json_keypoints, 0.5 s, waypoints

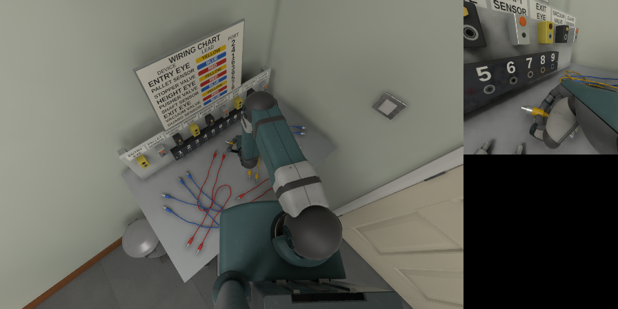R 574 165 2, 33 58 -74, 89 -44 4, 2, tips 18 33 106, 18 58 107, 6 43 64. Camera 5 172 941, 47 -1 -88, -2 -100 0
{"arm": {"points": [535.3, 95.0, 91.4, 564.4, 169.8, 1.5, 584.2, 160.0, 2.5], "thumb": [18.2, 33.5, 106.4], "index": [18.4, 57.9, 107.4], "middle": [6.4, 43.4, 64.0]}}

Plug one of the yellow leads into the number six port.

{"arm": {"points": [545.5, 89.2, 131.5, 561.1, 170.9, 44.4, 575.9, 159.0, 38.2], "thumb": [18.2, 38.0, 104.4], "index": [19.4, 52.8, 105.4], "middle": [6.4, 44.3, 63.3]}}
